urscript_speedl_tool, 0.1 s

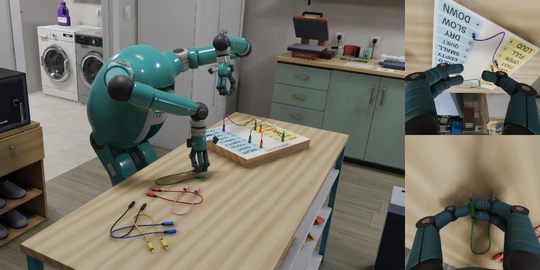R 22 691 1434, 4 100 -8, 44 -10 -89, 6, tips 0 -13 129, 12 10 130, -12 11 130. L 146 480 1802, 22 97 -12, 50 0 87, 29, tips 0 24 130, 12 -22 130, -12 -22 130. Base. Camera 705, 2 35 94, 100 -6 0

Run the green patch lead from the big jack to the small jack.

speedl(in_tool([0.004, 0.023, -0.247, -0.02, 0.44, -0.76]), a=5) # right
rq_move(255) # right
set_thumb([0.000, 0.000, 0.000]) # right
set_index([0.000, 0.000, 0.000]) # right
set_middle([0.000, 0.000, 0.000]) # right
speedl(in_tool([0.000, 0.000, 0.000, 0.00, 0.00, 0.00]), a=5) # left
rq_move(196) # left
set_thumb([0.000, 0.000, 0.000]) # left
set_index([0.000, 0.000, 0.000]) # left
set_middle([0.000, 0.000, 0.000]) # left
set_base([0.000, 0.000, 0.00])
